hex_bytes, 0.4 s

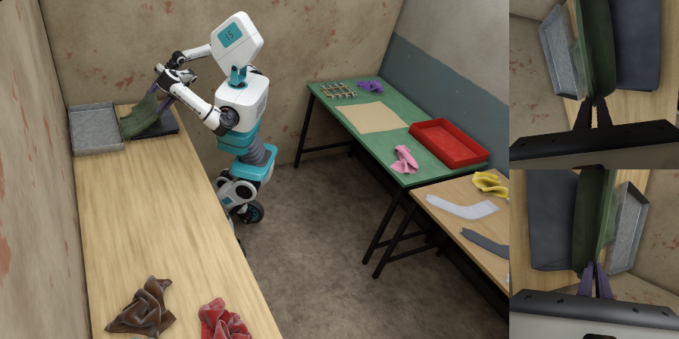R -470 1181 1959, -59 77 -25, -71 -64 -30, 7. L -387 1181 1763, -59 77 -25, 71 64 30, 10. Base. Camera 2134, 7 66 75, 99 -11 0

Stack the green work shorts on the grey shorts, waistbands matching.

7FC65181087C804801F1E7FE9A88127767F5800F47800800800
